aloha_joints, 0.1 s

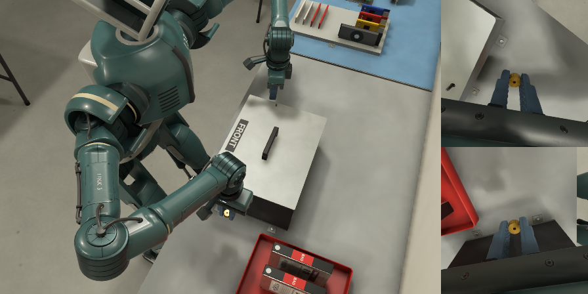R joints 109 56 -115 129 -87 76 -17, 347 -208 101, -1 1 -100, -100 5 1, 17. L joints 106 64 -110 135 -89 81 87, 323 228 108, 0 0 -100, -31 95 0, 17. Torso joints 370. Base. Camera 514 -627 1017, -23 54 -81, 92 39 -1
[1.852, 1.113, -1.914, 2.349, -1.549, 1.418, 1.523, 0.15, 1.904, 0.980, -2.008, 2.248, -1.516, 1.332, -0.298, 0.15, 0.370, 0.000, 0.000, 0.000]

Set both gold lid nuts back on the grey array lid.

[1.959, 1.012, -1.851, 2.290, -1.378, 1.475, 1.916, 0.00, 1.973, 0.937, -1.957, 2.238, -1.411, 1.383, -0.740, 0.00, 0.367, 0.000, 0.000, 0.000]
